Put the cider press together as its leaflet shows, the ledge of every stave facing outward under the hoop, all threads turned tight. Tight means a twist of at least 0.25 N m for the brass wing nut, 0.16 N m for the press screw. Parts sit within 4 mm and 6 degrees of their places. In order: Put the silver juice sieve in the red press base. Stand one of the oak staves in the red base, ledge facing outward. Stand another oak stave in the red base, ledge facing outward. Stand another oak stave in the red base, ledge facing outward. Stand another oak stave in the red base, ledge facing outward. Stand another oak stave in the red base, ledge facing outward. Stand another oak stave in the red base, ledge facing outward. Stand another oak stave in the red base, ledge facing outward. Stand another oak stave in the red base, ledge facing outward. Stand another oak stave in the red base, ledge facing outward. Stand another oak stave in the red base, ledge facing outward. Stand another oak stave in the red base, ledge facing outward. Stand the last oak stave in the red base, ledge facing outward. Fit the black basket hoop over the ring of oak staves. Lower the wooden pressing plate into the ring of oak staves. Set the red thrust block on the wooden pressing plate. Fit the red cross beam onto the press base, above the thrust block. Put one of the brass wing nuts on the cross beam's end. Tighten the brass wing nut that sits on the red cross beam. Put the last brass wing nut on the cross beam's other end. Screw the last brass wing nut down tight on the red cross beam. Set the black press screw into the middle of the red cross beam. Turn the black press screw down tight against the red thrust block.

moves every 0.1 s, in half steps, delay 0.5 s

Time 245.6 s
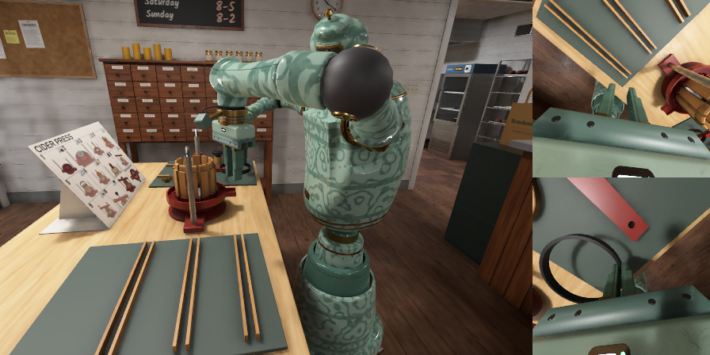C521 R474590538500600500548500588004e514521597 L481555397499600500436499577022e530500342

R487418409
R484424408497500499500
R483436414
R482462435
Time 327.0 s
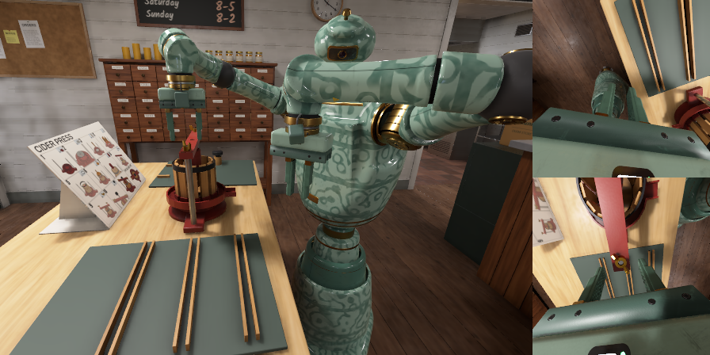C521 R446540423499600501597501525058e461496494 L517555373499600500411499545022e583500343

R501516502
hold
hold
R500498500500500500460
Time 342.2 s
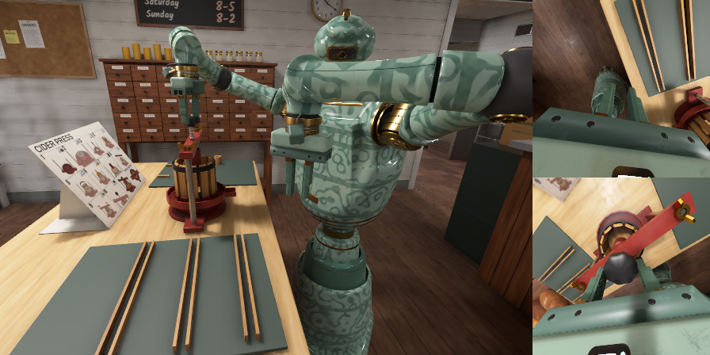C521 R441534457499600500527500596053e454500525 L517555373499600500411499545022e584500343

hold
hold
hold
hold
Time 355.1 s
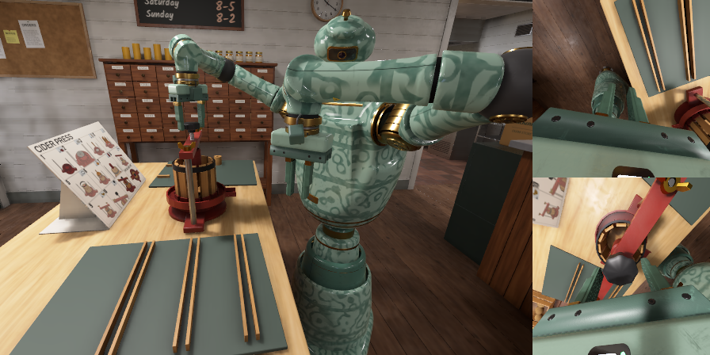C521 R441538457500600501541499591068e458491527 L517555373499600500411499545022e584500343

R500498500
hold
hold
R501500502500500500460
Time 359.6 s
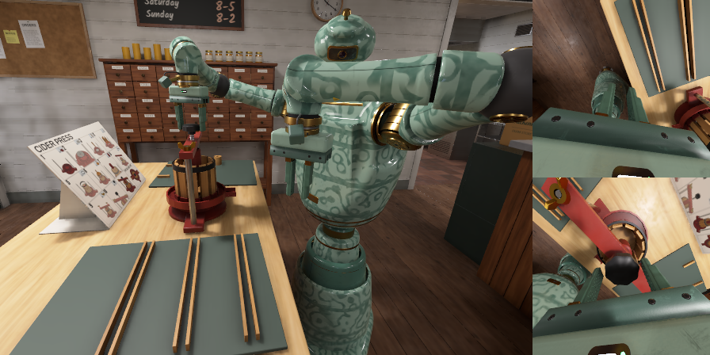C521 R441539457499600501400499509068e453505525 L517555373499600500411499545022e584500343

R500498500500388500500
R501498502498388501500
R501498502498388501500
R501498502500388500500
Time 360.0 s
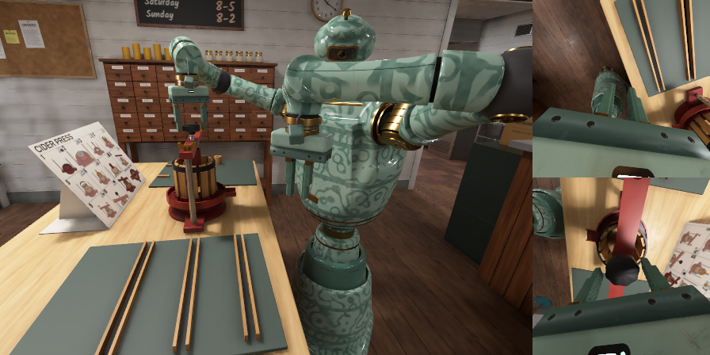C521 R441540457500600501428500430068e454502526 L517555373499600500411499545022e584500343

R502500499500388500500
R502498499500388500500
R501498502501388502500
R500498500498388501500
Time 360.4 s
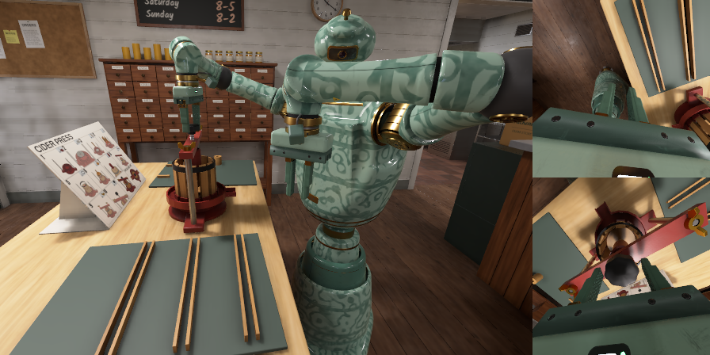C521 R441539457500600500507500400068e455498527 L517555373499600500411499545022e584500343

R500498500500390500500
R501500502500390500500
R503498501500388500500
R503498501500388500500
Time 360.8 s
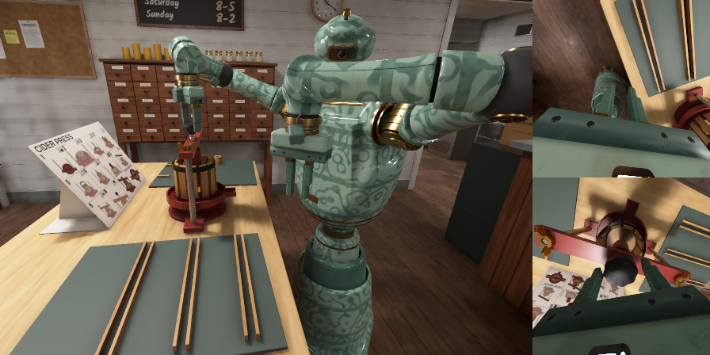C521 R441539457499600501580501440068e456495527 L517555373499600500411499545022e584500343

R500500500500388500500
R500500500500388500500
R500498500500388500500
R501498502500388500500
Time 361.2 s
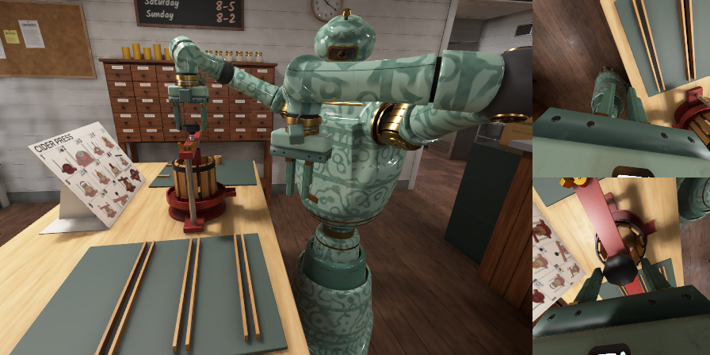C521 R441539457499600501598500521068e457493527 L517555373499600500411499545022e584500343

R501498502500390500500
R500498500500390500500
R502500499500414500500
R503500501500458500500
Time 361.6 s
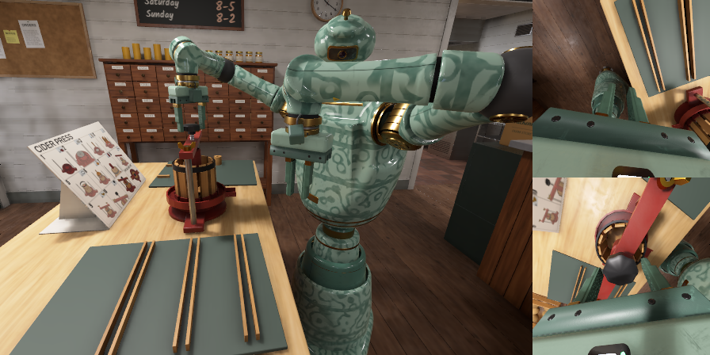C521 R441539457499600501538500593068e458491527 L517555373499600500411499545022e584500343

hold
hold
hold
R500500500500502500460
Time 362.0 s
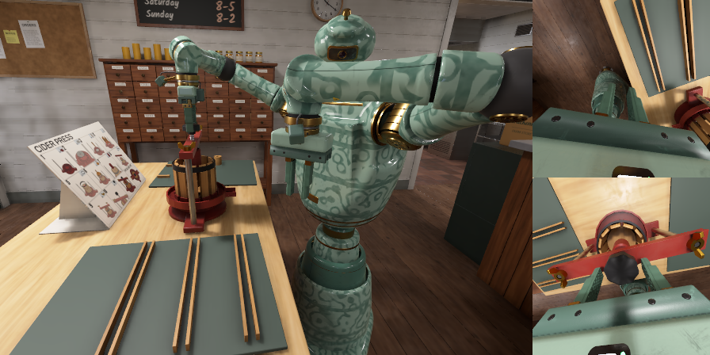C521 R441539457500600500472499596068e459490527 L517555373499600500411499545022e584500343

R500500500500500500460
R501498502500500500460
R502498499500500500490
R502498499500526500490
R502498499500572500490
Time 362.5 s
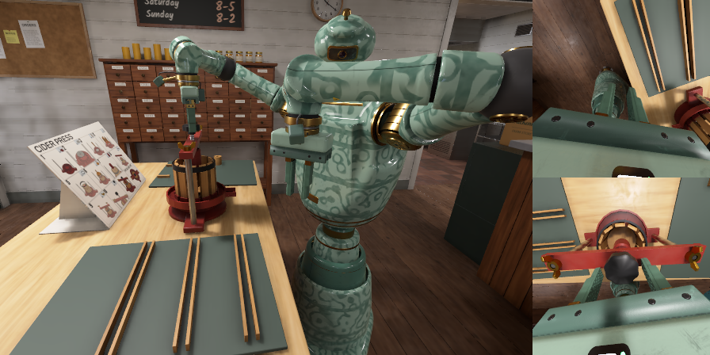C521 R441539457500600501468499595053e459490527 L517555373499600500411499545022e584500343

R502500499500602500500
R502500499500610500500
R503500501500610500500
R501500502500612500500
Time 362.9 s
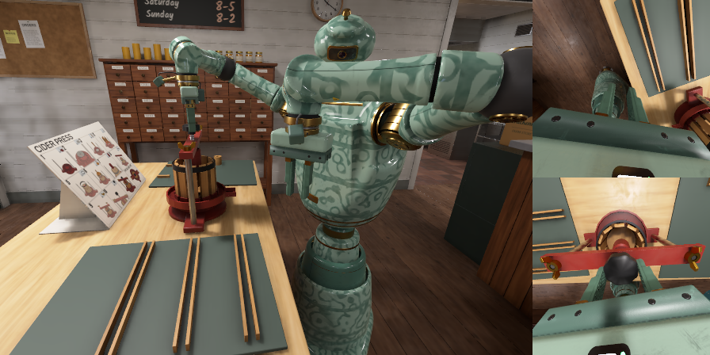C521 R441540457499600501484499599053e459490527 L517555373499600500411499545022e583500343

R501500502500612500500
R503500501500612500500
R504500502500612500500
R504500502500612500500
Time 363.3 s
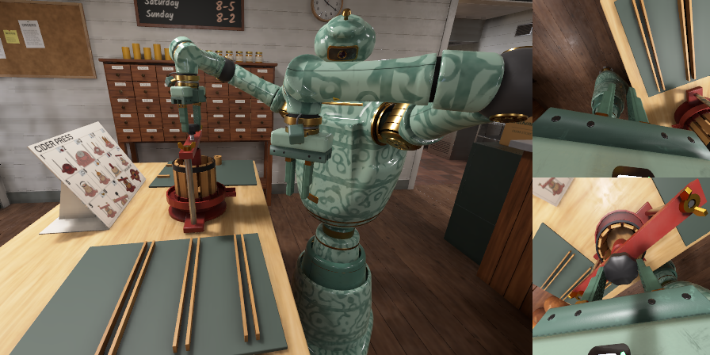C521 R441540457499600501553500585053e458492527 L517555373499600500411499545022e584500343

R504500502500612500500
R504500502500612500500
R504500502500612500500
R505500504500610500500
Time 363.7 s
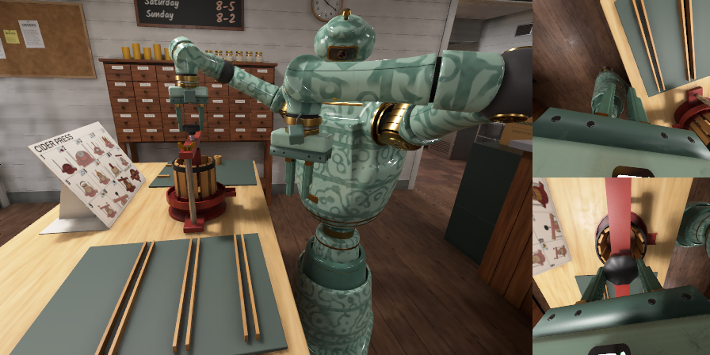C521 R441540456499600501599501515053e457493527 L517555373499600500411499545022e584500343

R507500503500610500500
R507500503500612500500e493518500
R506500501500612500500
R506500501500612500500
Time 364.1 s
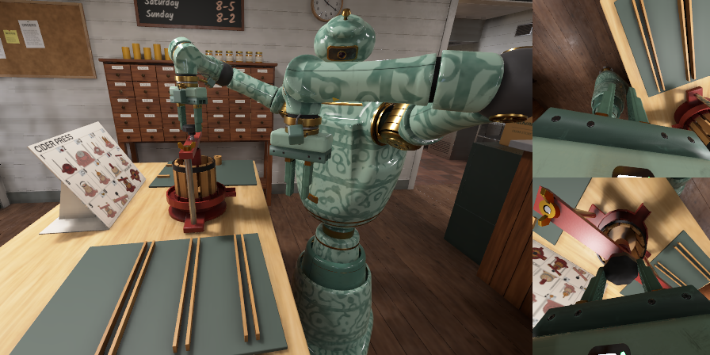C521 R440540457499600501575501434053e456496526 L517555373499600500411499545022e584500343

R506500501500612500500
R507500500500612500500
R507500500500612500500
R506500498500612500500
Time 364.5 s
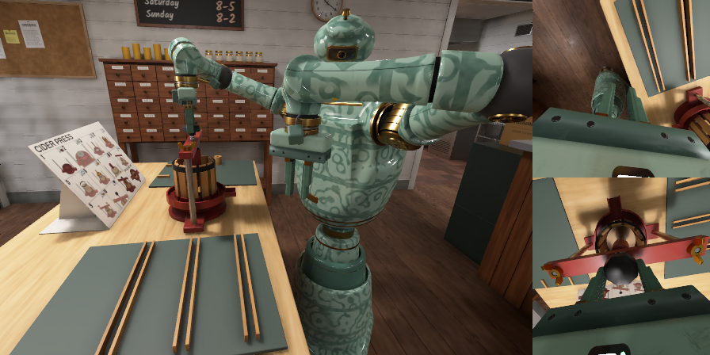C521 R440540457499600501500501400053e455499526 L516555373499600500411499545022e583500343

R504500500500610500500
R504500500498610501500
R504500500498612501500
R503500498498612501500
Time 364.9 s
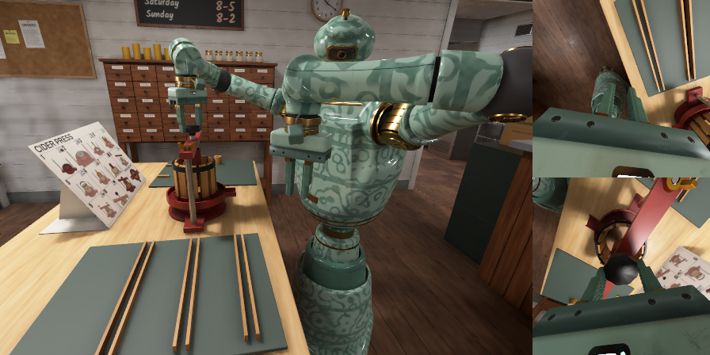C521 R440541457499600501424500435053e454502526 L516555373499600500411499545022e583500343

R503498498498586501515
R502498499498540501500
hold
R501500502500500500500
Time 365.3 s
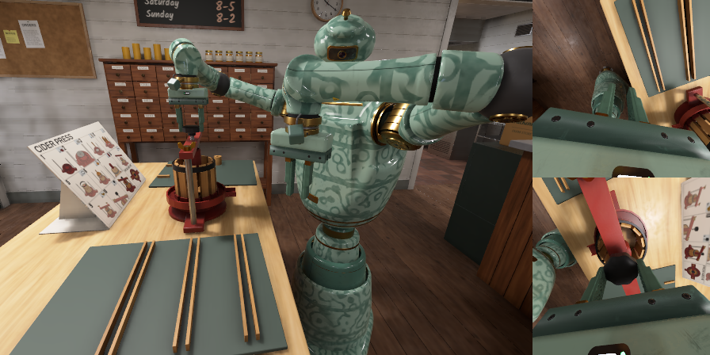C521 R441541457500600501401499514053e452506525 L517555373499600500411499545022e584500343

R501500502500474500500
R502500499500428500500
R502498499500396500500
R501498502500386500500
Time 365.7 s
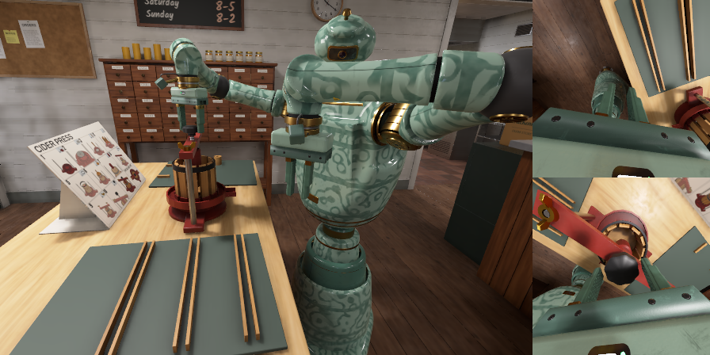C521 R441541457499600501414499551068e452508525 L517555373499600500411499545022e584500343

R501498502500386500500
R500498500500386500500
R500498500498386501500
R500498500498386501500
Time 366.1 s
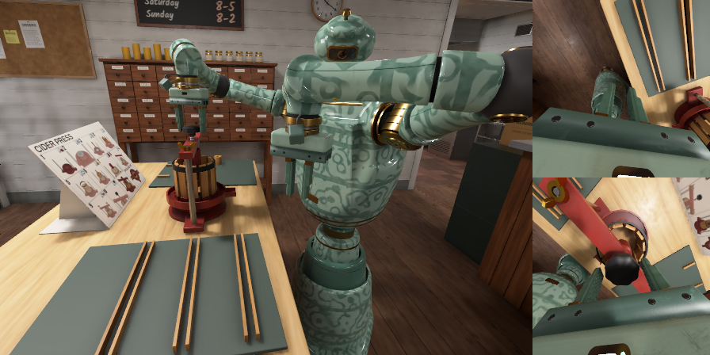C521 R441541457500600501400500507068e453506525 L517555373499600500411499545022e584500343

R501498502501388502500
R503500501501388502500
R502500499500386500500
R500498500500386500500
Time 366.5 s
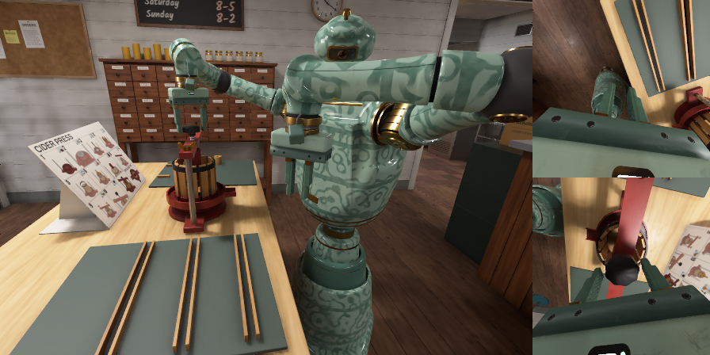C521 R441541457500600501431500427068e454502526 L517555373499600500411499545022e584500343

R501498502500386500500
R501498502500388500500
R500498500500386500500
R500500500500386500500
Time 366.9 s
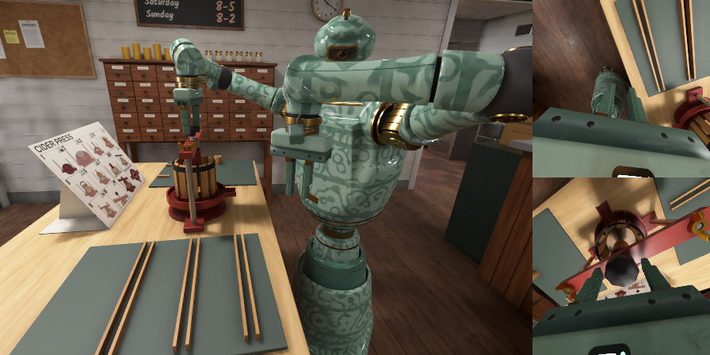C521 R441541457499600501511501401068e455498527 L517555373499600500411499545022e584500343

R500498500500386500500
R503498501500388500500
R503498501500388500500
R501500502500386500500
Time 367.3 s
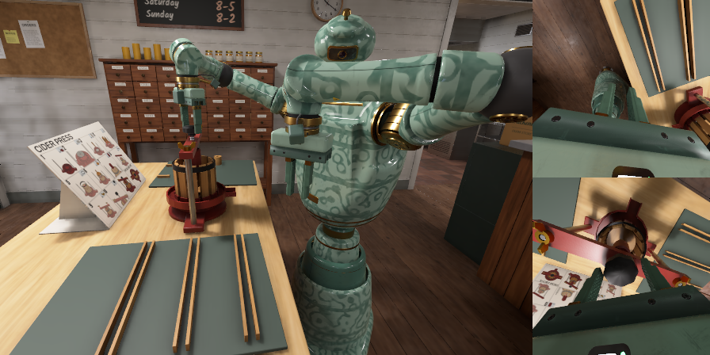C521 R441541457499600501583501445068e456496527 L517555373499600500411499545022e584500343

R500500500500386500500
R500498500500386500500
R501498502500412500500
R503500501500458500500
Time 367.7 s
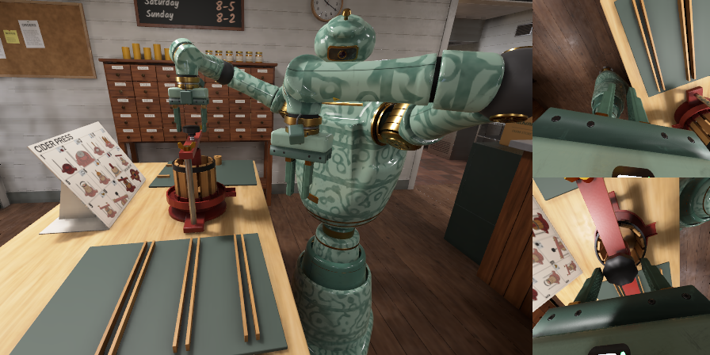C521 R441541457499600501596500528068e457493527 L517555373499600500411499545022e584500343

hold
R500498500
hold
R501498502500502500460
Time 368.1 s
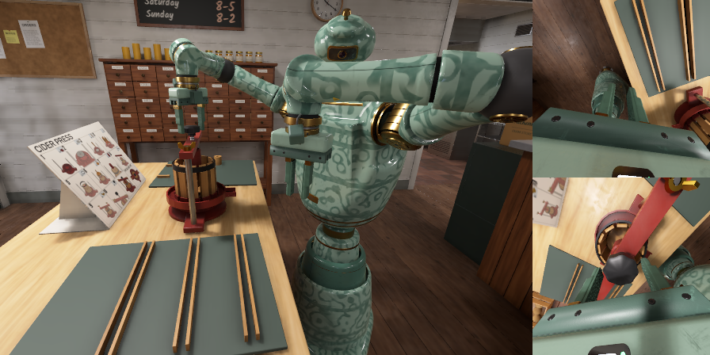C521 R441541457499600501547500588068e458492527 L517555373499600500411499545022e584500343

R501500502500500500460
R501500502500500500460
R501500502500500500490
R501500502500522500490
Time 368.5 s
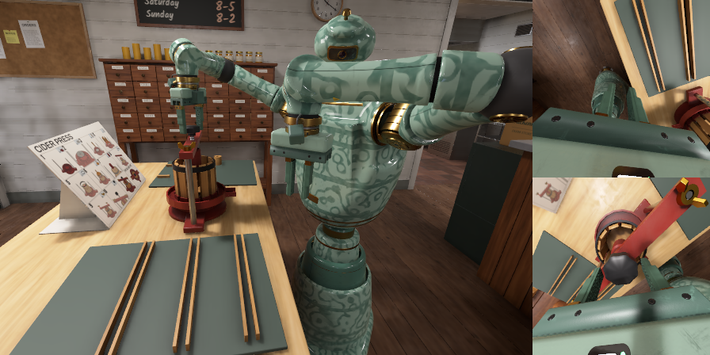C521 R441541457499600501543500590068e458492527 L517555373499600500411499545022e584500343

R501500502500562500490
R501500502500588500500
R501500502500596500500
R501500502500596500500
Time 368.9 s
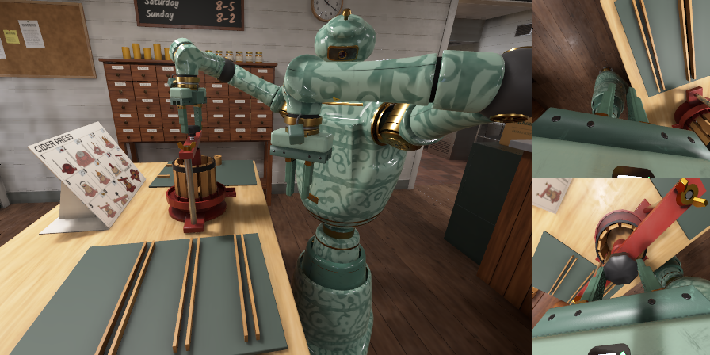C521 R441541457499600501543500590053e458492527 L517555373499600500411499545022e584500343

R502500503500596500500
R504500502500596500500
R504500502500596500500
R504500502500596500500
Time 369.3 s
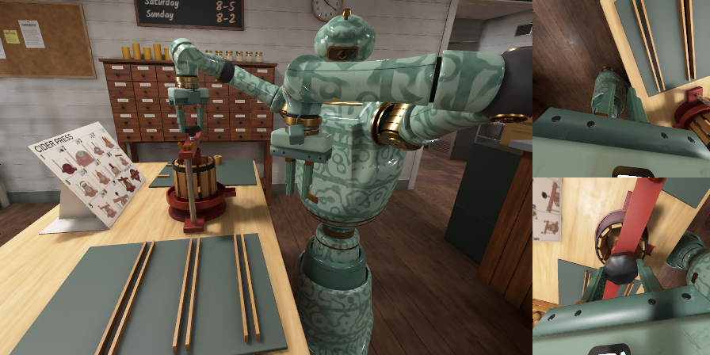C521 R441541457499600501586500551053e457493527 L517555373499600500411499545022e584500343

R505500504500596500500
R505500504498596501500
R505500504498596501500
R507500503500596500500
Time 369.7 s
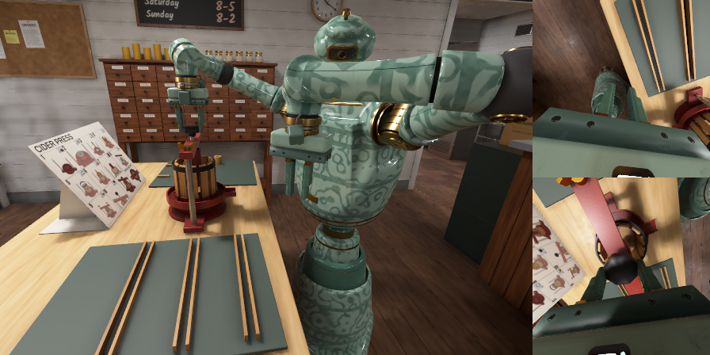C521 R440541456499600501598501480053e456495527 L517555373499600500411499545022e584500343

R507502503499596498500
R507502503499596498500e492522498
R506502501499596498500
R506502501499580498500
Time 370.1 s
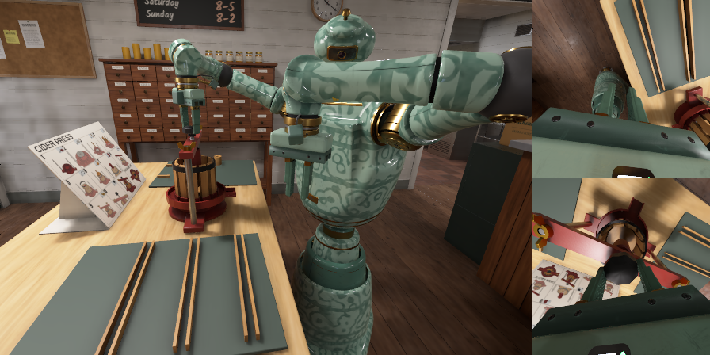C521 R440541457499600501559501419053e456497527 L517555373499600500411499545022e584500343

R507500500499550498500
R507500500499528498500
R507500500499522498500
R507500500499522498500
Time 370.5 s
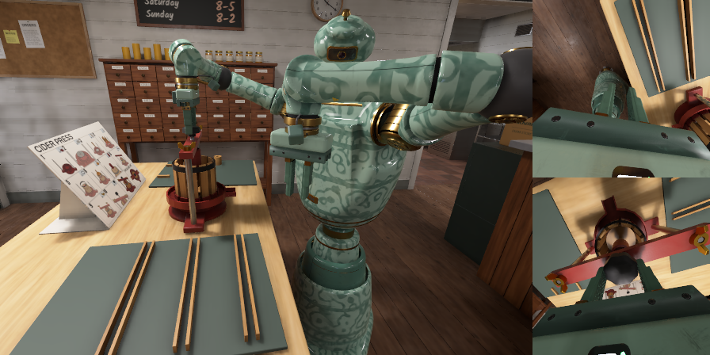C521 R440541457499600501489501401053e454500526 L517555373499600500411499545022e583500343

R507500500499522498500
R507500500499522498500
R507500500499522498500
R506500498499522498500
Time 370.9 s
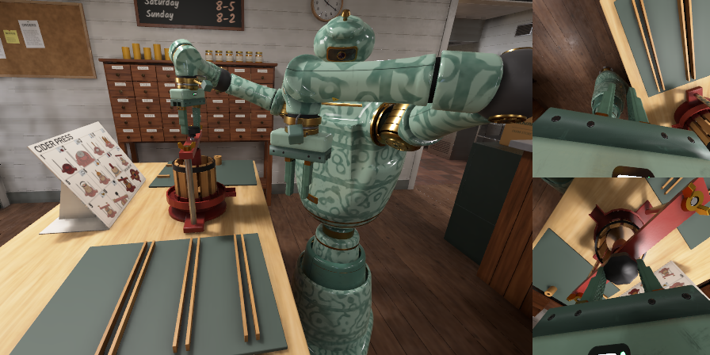C521 R440541457499600501460501408053e454501526 L517555373499600500411499545022e583500343

R506500498499522498500
R506500498499518498500
R506500498499512498500
R506500498497508499500
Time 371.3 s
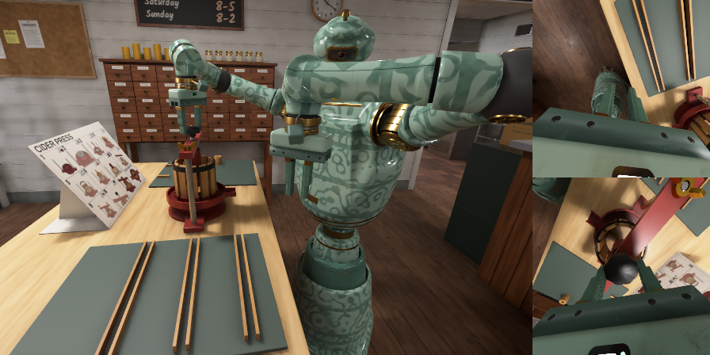C521 R440541457499600501443501418053e454502526 L517555373499600500411499545022e584500343

R506500498497508499500
R506500498499508498500
R506500498500508500500
R506500498498508501500
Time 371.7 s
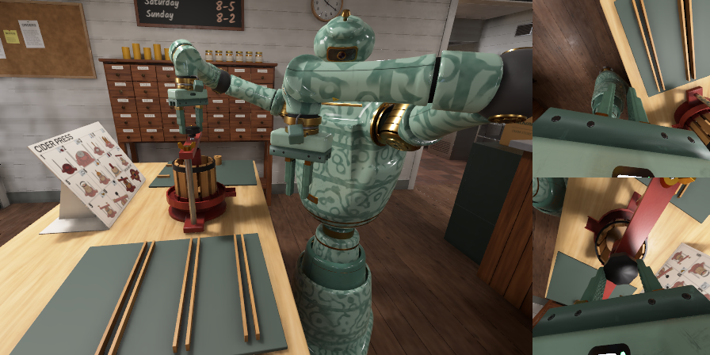C521 R440541457499600501434501425053e454502526 L517555373499600500411499545022e584500343

R506500498497508499500
R503498501500500500500
hold
hold
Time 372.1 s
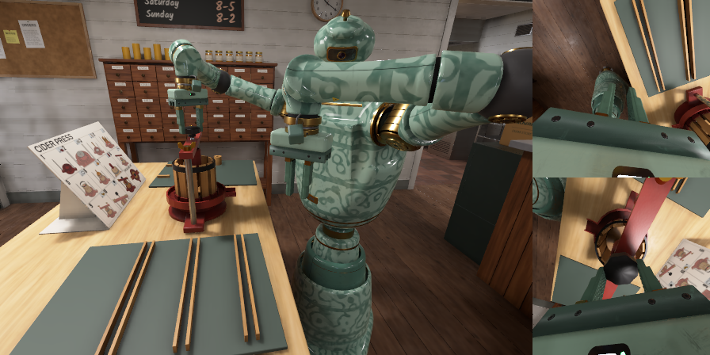C521 R440541457499600501430500429053e453503526 L517555373499600500411499545022e584500343

hold
hold
R503498501500496500520
hold
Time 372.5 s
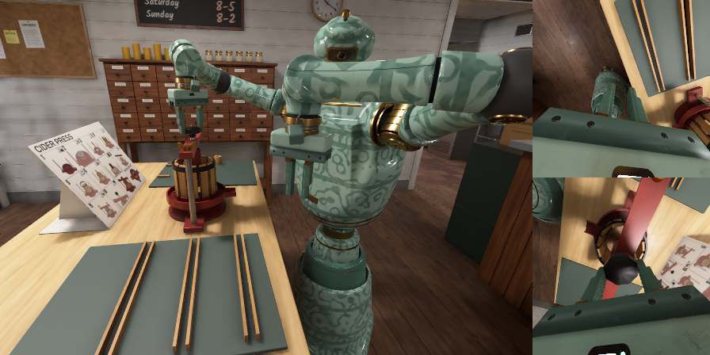C521 R440541457499600501428500431053e453503526 L517555373499600500411499545022e584500343

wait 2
R500498500
R502478499
R504454502
R522448516
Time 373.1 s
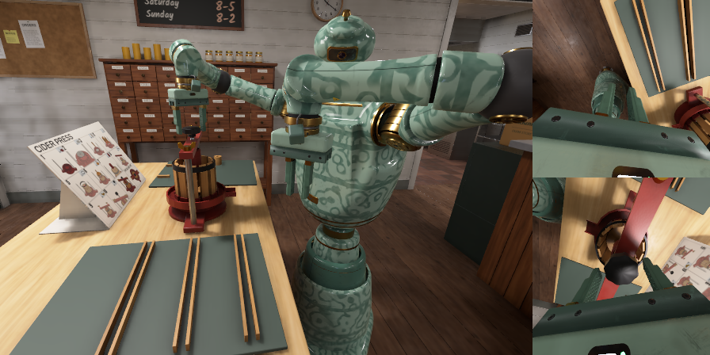C521 R441541457499600501429500430073e453503526 L517555373499600500411499545022e584500343

R546454535
R566466551
R578478559
R570486553
R552492540
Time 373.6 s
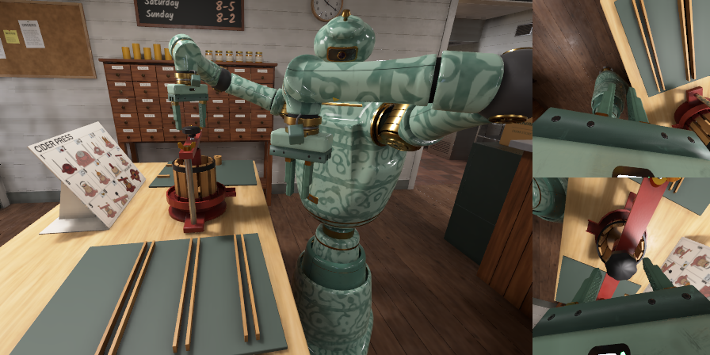C521 R441535457499600501429500429073e455498527 L517555373499600500411499545022e584500343

R530496524
hold
R503500501
hold
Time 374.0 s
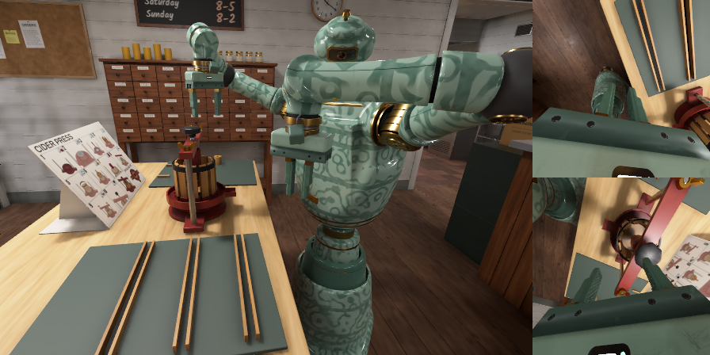C521 R456528468498600501429499430073e458497538 L517555373499600500411499545022e584500343

hold
hold
hold
hold
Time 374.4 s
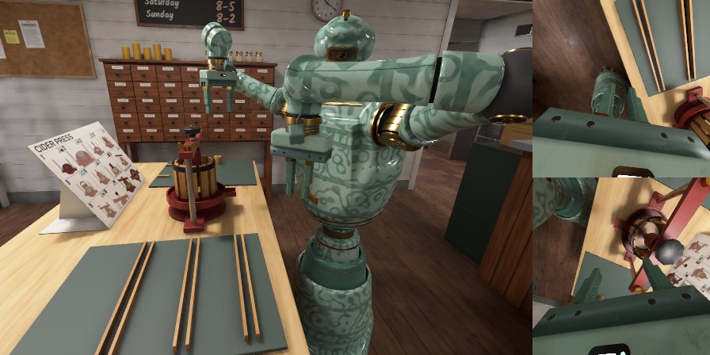C521 R461528472499600501429500430073e458497540 L517555373499600500411499545022e584500343

hold
hold
hold
hold
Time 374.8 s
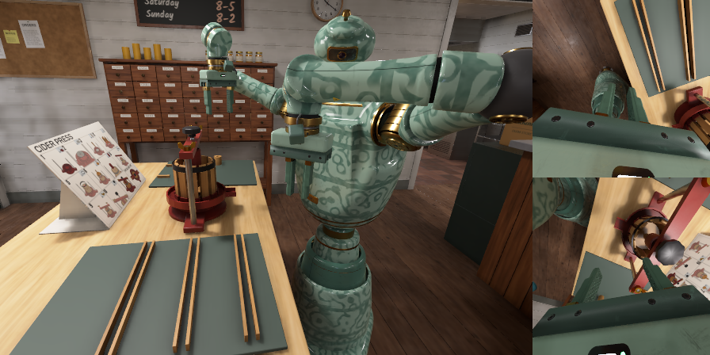C521 R461528472499600501429500430073e458497540 L517555373499600500411499545022e584500343

hold
hold
hold
hold
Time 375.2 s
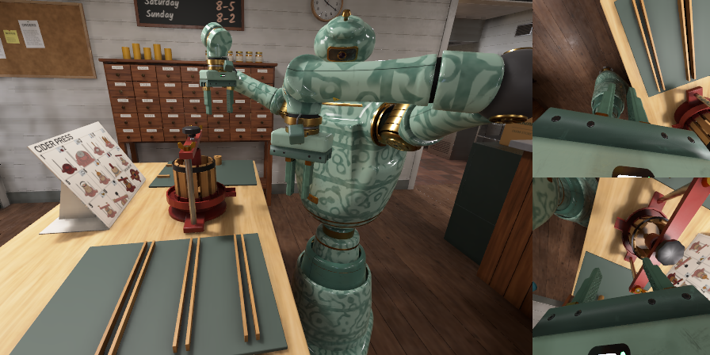C521 R461528472499600501429500430073e458497540 L517555373499600500411499545022e584500343

done
